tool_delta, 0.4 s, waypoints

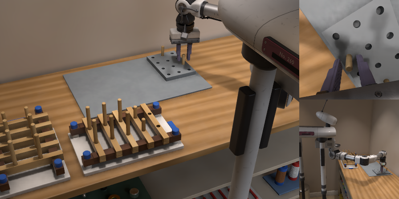R 136 800 1461, 0 100 0, -99 0 -13, 29. Base. Camera 855, 0 57 82, 100 0 0

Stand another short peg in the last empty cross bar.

R500500504500500499471 B500500500
